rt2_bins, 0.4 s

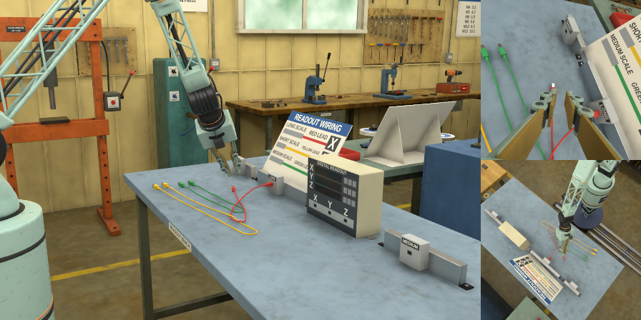R 384 -731 101, 47 -37 -81, -22 -93 30, 20. Base. Camera -1244 -380 537, 95 -22 -24, -23 -97 -1

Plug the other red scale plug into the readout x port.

0 149 133 114 107 134 144 226 128 128 128
